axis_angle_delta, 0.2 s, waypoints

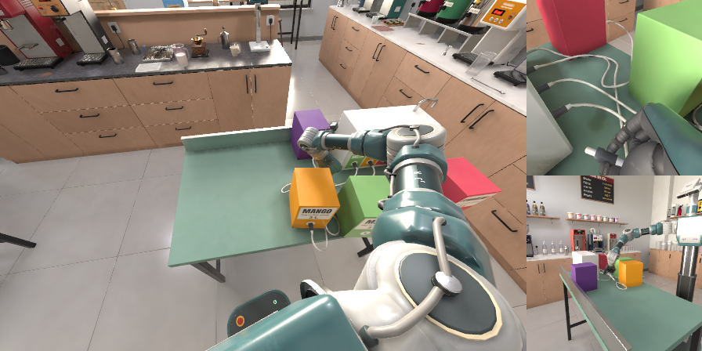R 468 -527 78, 26 -49 -83, -96 -24 -16, 3, tips 17 34 124, 16 59 125, 7 45 63, -10 43 56, -22 42 51. Base. Camera 123 -36 691, 56 -24 -80, -40 -92 0

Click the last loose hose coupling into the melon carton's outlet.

position: -2.4 -5.0 0.5; rotation: 0.25 -0.60 0.76 9.3; gripper: 0.0; thumb: -0.2 1.0 -0.3; index: 0.1 -1.0 -0.4; middle: 0.0 0.0 0.0; ring: 0.0 0.0 0.0; little: 0.1 -0.1 0.1
base: 0.0 0.0 0.0
